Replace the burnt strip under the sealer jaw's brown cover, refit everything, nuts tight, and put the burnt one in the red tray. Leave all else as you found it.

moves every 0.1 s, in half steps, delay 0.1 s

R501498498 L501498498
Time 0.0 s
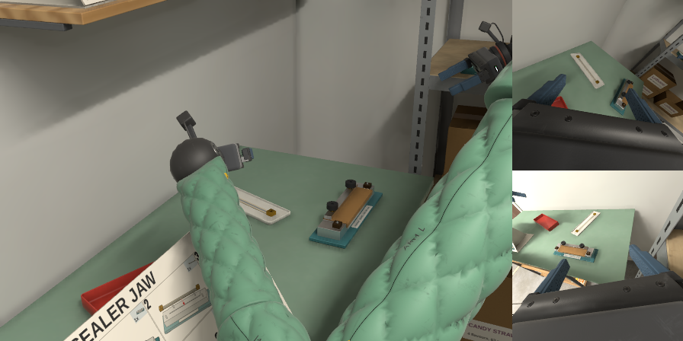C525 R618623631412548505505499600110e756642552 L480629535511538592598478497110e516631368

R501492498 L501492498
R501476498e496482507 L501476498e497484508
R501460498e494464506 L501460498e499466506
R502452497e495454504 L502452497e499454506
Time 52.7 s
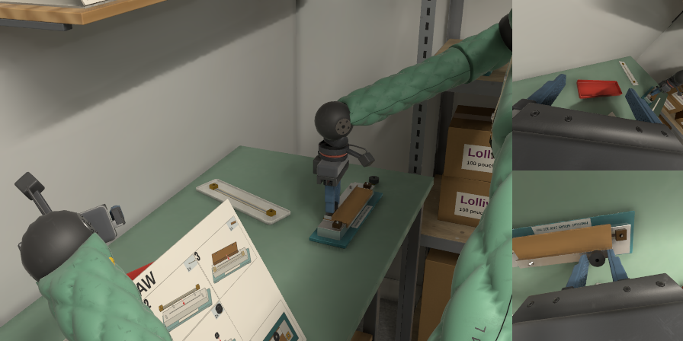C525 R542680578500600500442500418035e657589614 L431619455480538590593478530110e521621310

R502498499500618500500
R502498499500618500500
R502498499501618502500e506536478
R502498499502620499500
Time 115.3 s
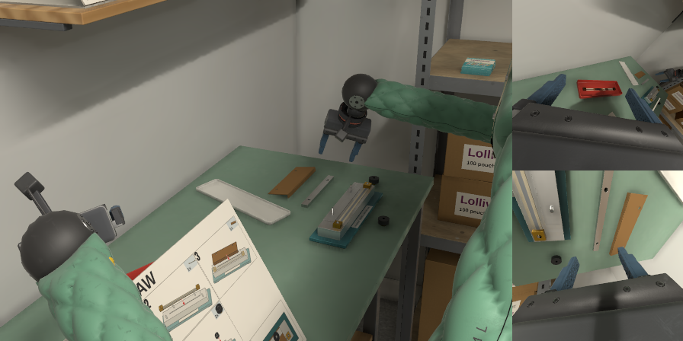C525 R548668628483591538401484495072e678630572 L431619455480538590593478530110e521621310

R472494519515420448500e457418617
R472496519512420447500
R470496521508418445500
R472498519505418445500
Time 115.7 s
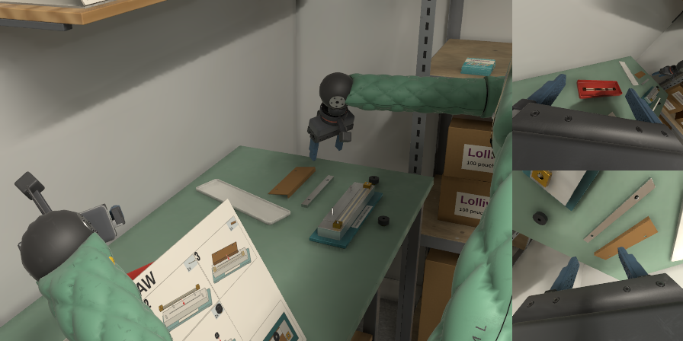C525 R541668633496591541422523441072e669614594 L431619455480538590593478530110e521621310

R471498518502418445500
R471498518501418443500
R469498519498418443500
R471502518496420442500
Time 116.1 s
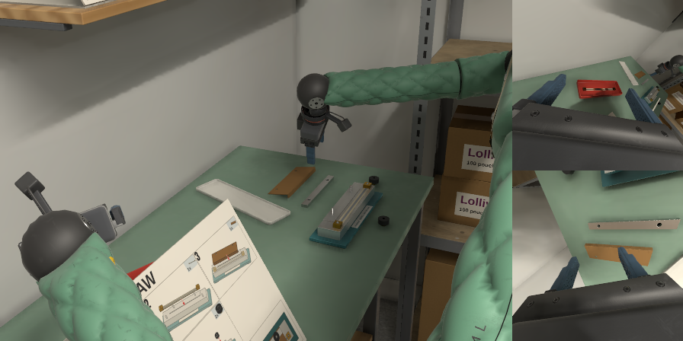C525 R535669637509590543481544412072e656604605 L431619455480538590593478530110e521621310

R471504518493422442500
R471506518488422443500
R471510518486422443500
R471516518483422440500
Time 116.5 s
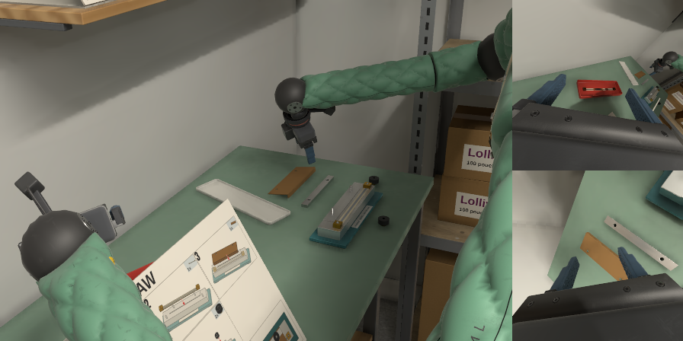C525 R529671642521587545549531418072e642599611 L431619455480538590593478530110e521621310

R472524517481428441500
R472532517481432446500
R481540512485450461500
R489542506491470476500
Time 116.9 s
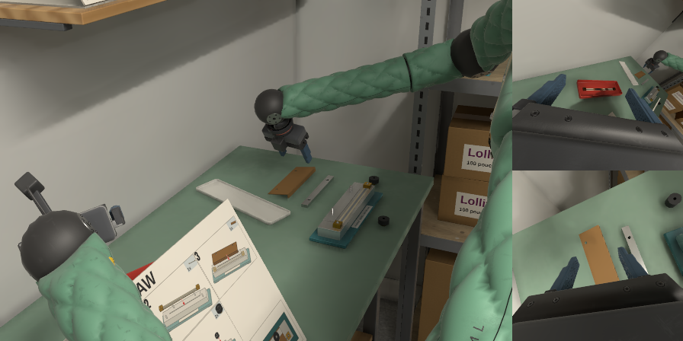C525 R523678646532583546586496449072e628598611 L431619455480538590593478530110e521621310

R497526500497486490500
hold
hold
hold
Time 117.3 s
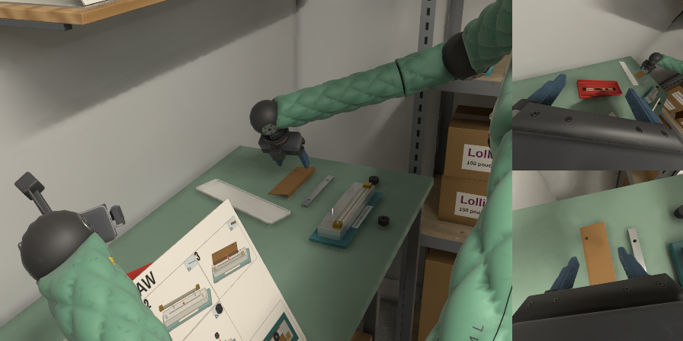C525 R523682646533582547588491454072e626599611 L431619455480538590593478530110e522621310

hold
hold
hold
R500496497
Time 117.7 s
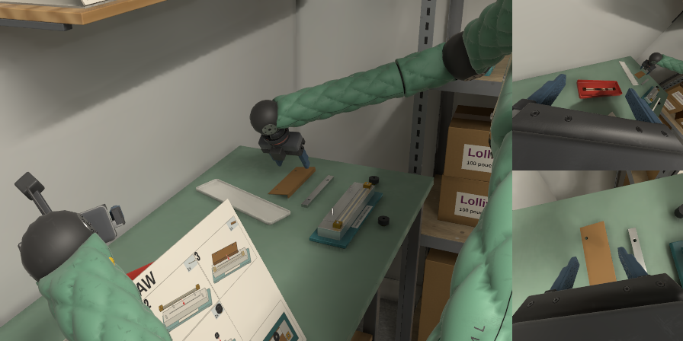C525 R523682646533582547588491454072e625599611 L431619455480538590593478530110e522621310

hold
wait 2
R500510497500500500496
R500526497
R500538497
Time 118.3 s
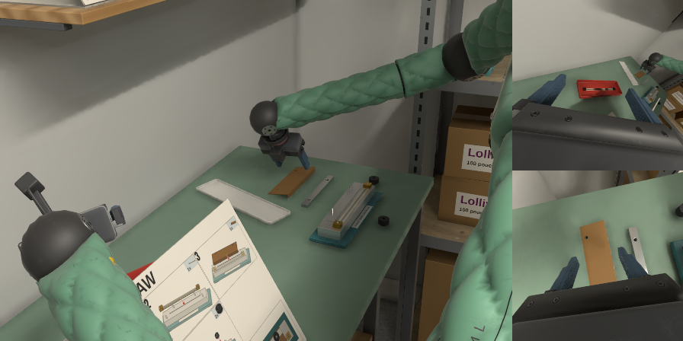C525 R522685645533582547588491454068e625600610 L431619455480538590593478530110e522621310

R502540499
R502534499
R502522499
R503510498
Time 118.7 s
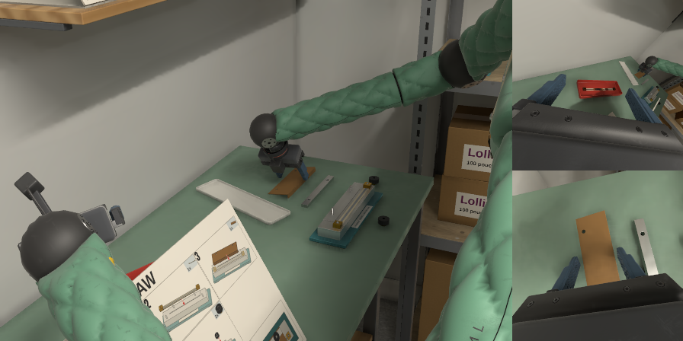C525 R522692646533582547588491454068e623603608 L431619455480538590593478530110e522621310

hold
R503500498499500498486
hold
hold
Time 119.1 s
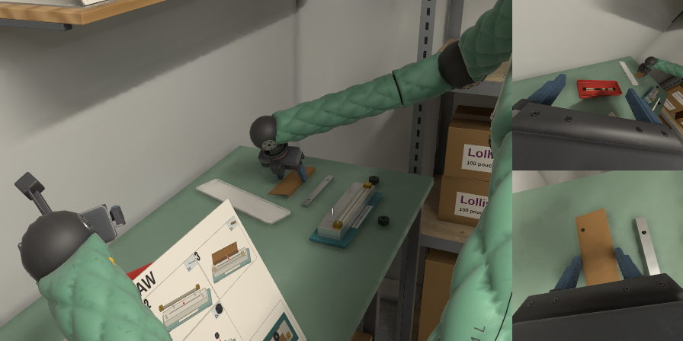C525 R522692645533582547588491454060e623603608 L431619455480538590593478530110e522621310

hold
hold
R503500500500500500493
R503500500500500500504
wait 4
R504478499
R506454498
R512428486
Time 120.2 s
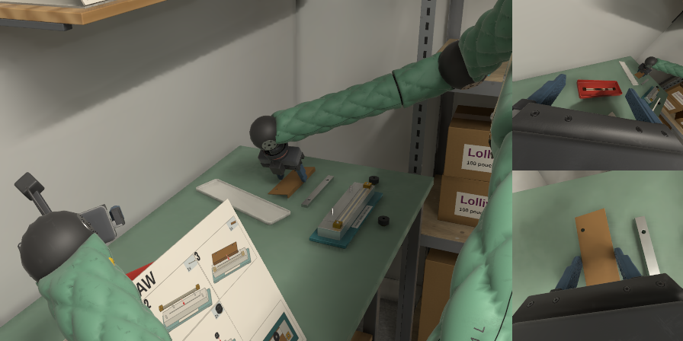C525 R522690645533582547588491454060e624602609 L431619455480538590593478530110e521621310

R521418468501500502500
R535428444504500505500
R549444423502500506500
R555464411502500506500
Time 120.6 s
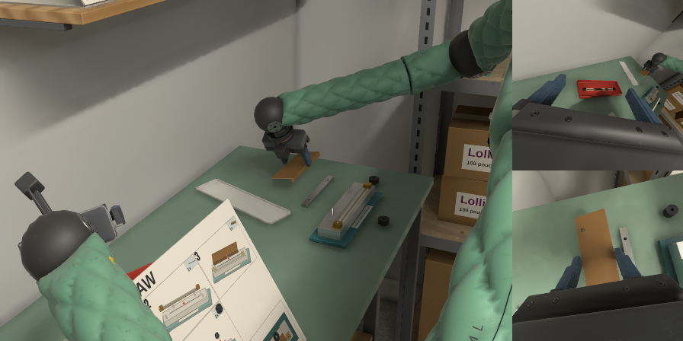C525 R527676637530582549589494455060e635596613 L431619455480538590593478530110e522621310

R555478408503502508500
R556490406503502508500
R557496407503500508500
R557500407503500508500
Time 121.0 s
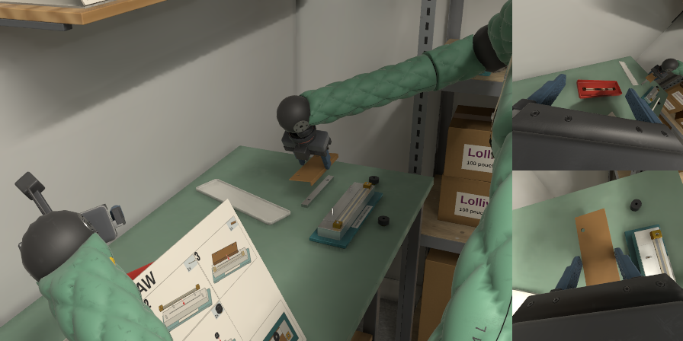C525 R538672618526582551589500454060e646595613 L431619455480538590593478530110e521621310

R557504404503502508500
R555510408502502506500
R551514416504500505500
R539520436504500505500
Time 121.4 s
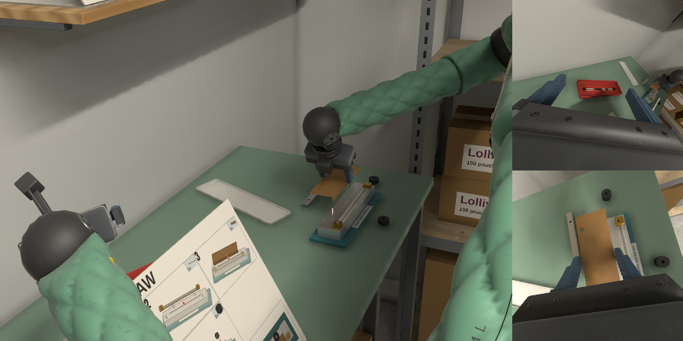C525 R550674600522582552589506454060e654596611 L431619455480538590593478530110e521621310

R525524460
R511516481
R504504492
R502498499
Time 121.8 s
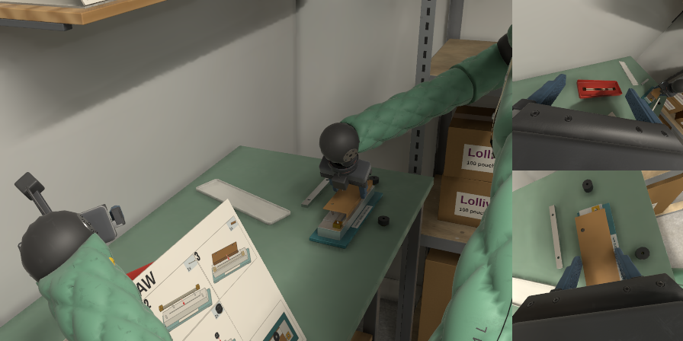C525 R554678592521582554588508454060e655599609 L431619455480538590593478530110e521621310

hold
hold
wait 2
R503496500
hold
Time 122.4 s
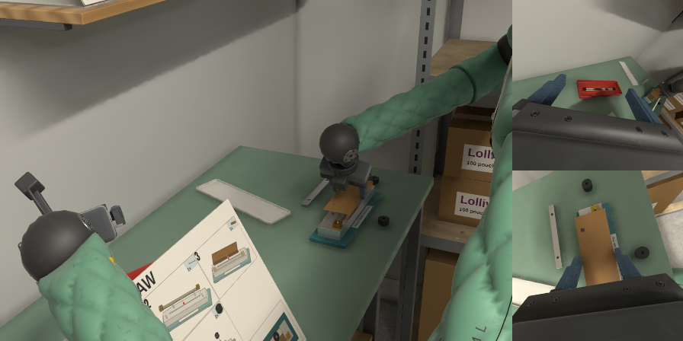C525 R554678592521582554588508454060e655598609 L431619455480538590593478530110e521621310

hold
hold
R503500498
R503502498
R502506499
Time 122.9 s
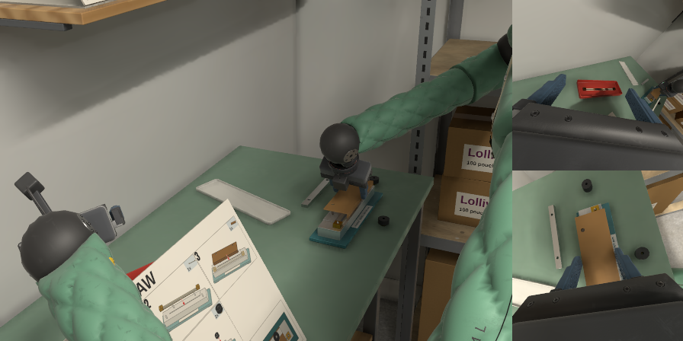C525 R555678592521582554588508454060e656598609 L431619455480538590593478530110e521621310

R502508499
R502508499
R502508499
R502510499
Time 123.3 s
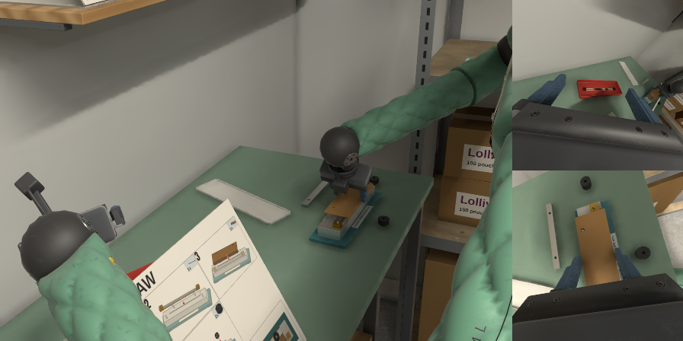C525 R555680592521582554588508454060e655599608 L431619455480538590593478530110e521621310

R500510497
R500508497
R502508499
R502508499
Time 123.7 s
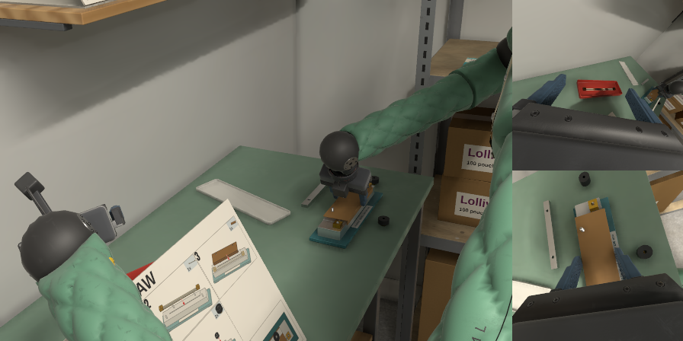C525 R554683592521582554588508454060e655600608 L431619455480538590593478530110e521621310

R502506499
hold
hold
hold
R502498499501500502513
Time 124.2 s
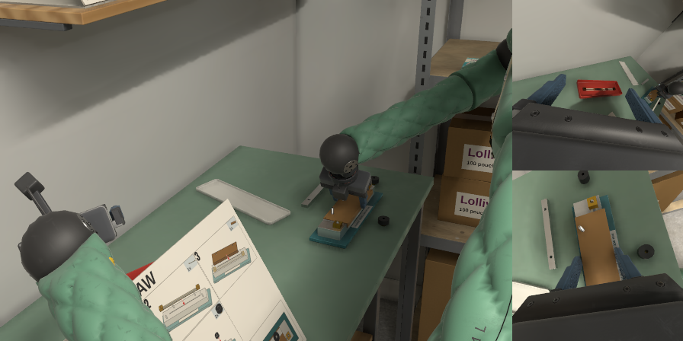C525 R554684592521582554588508454060e655601608 L431619455480538590593478530110e521621310

hold
hold
hold
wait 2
R502476499e495488509
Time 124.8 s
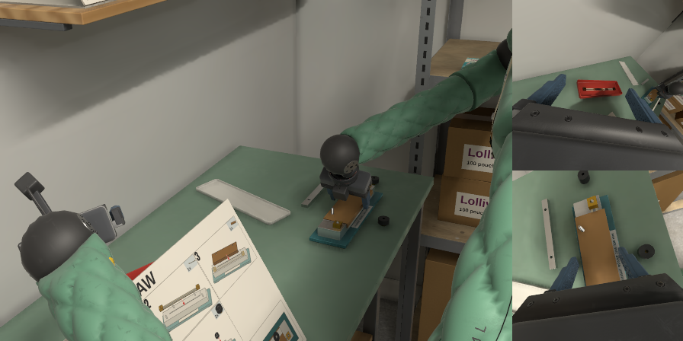C525 R554684592520582554588509454073e655601607 L431619455480538590593478530110e521621310

R501454504500500500460
R491442527499500498460
R478446553498500497460
R468460579496500495465
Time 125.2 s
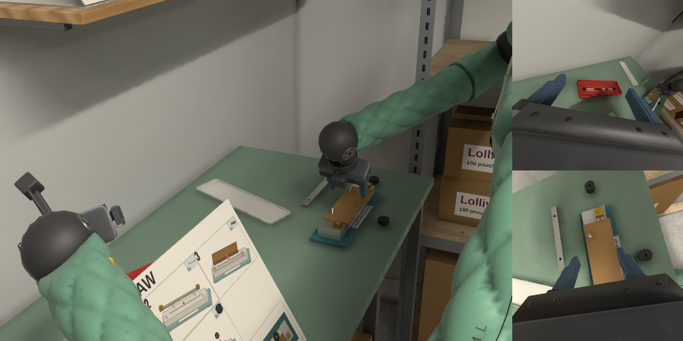C525 R552674598521582553589507454046e654595611 L431619455480538590593478530110e521621310

R462482588498500494500
R462494594498500494500
R460502592498500494500
R464518587
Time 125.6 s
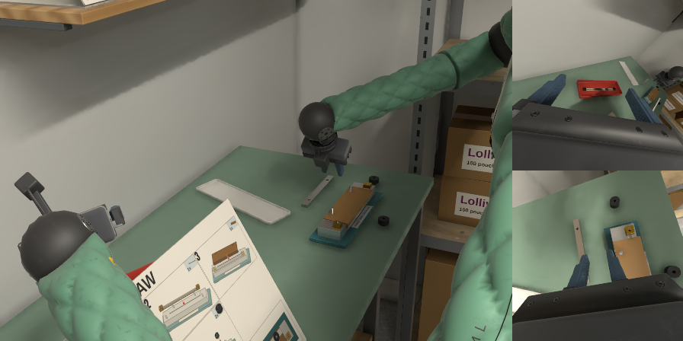C525 R544673617525582551589502454032e649593613 L431619455480538590593478530110e521621310

R468534573498500497500
R481540548
R490538523
R498524504
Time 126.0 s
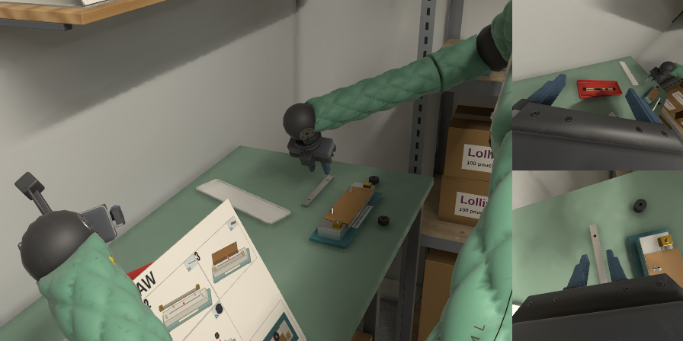C525 R539681628527582550589500453032e644596612 L431619455480538590593478530110e521621310

hold
hold
hold
R502512499502500499497
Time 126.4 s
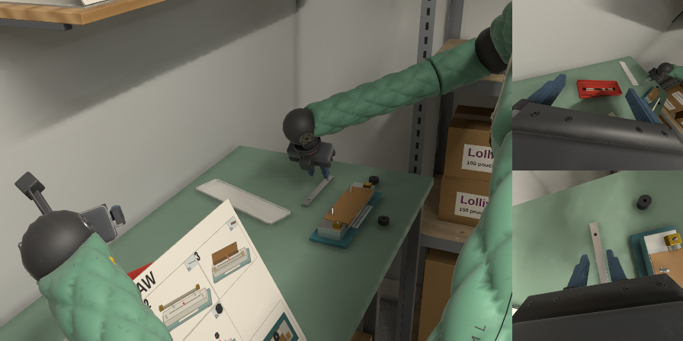C525 R539682628526582550589500454032e644596612 L431619455480538590593478530110e522621310

R502526499
R502536499
R502538499
R503534498
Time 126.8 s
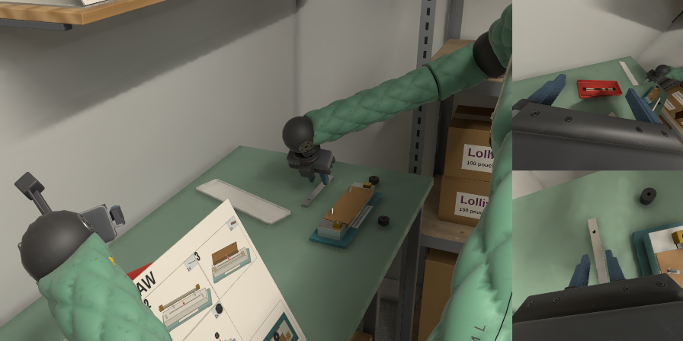C525 R539689629527582551589500454029e642599610 L431619455480538590593478530110e521621310

R502522499
R502510499
hold
hold
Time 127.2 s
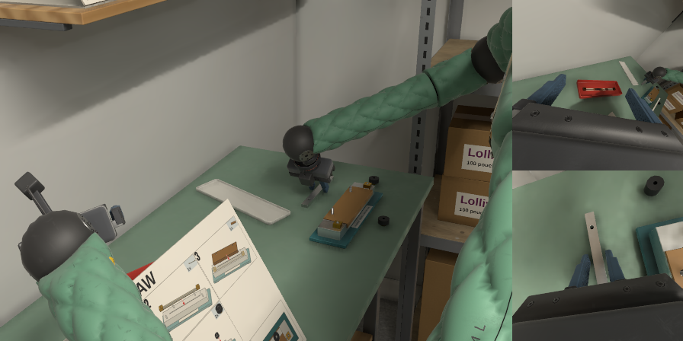C525 R539693628527582551589500454029e642601609 L431619455480538590593478530110e521621310

R502496499500500500481
hold
hold
hold
hold
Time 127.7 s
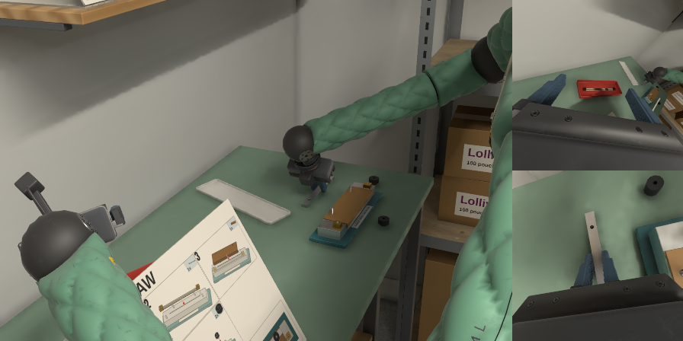C525 R539693629527582551589500454017e642601609 L431619455480538590593478530110e521621310

R502496499500500500492
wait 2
R502476499
R502452496
R504426489
R509414475
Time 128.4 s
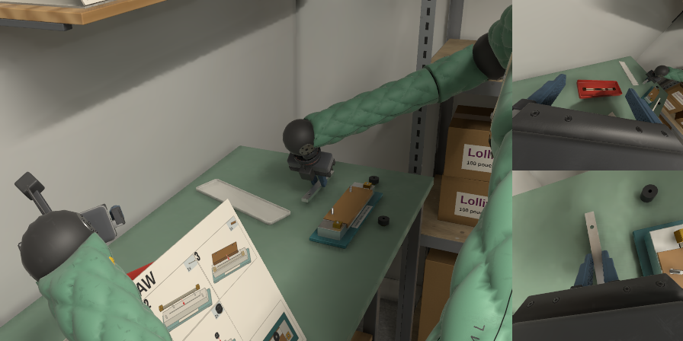C525 R539685628527582551589500454017e644597611 L431619455480538590593478530110e521621310

R518424448
R528444425
R532468408
R533486406
